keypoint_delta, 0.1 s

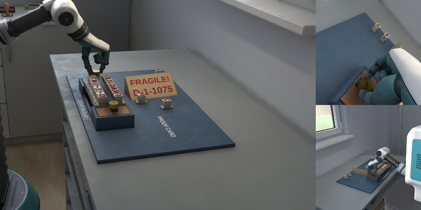R -179 465 1294, 0 100 1, 84 0 55, 11, tips 14 29 124, 16 65 125, 7 44 69, -10 42 62, -22 41 56. Base. Camera 548, 2 41 91, 100 -5 0

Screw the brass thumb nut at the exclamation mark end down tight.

R500500500495499497504499503t501496500i500503500m500500499r500500500l500500500 B500500500
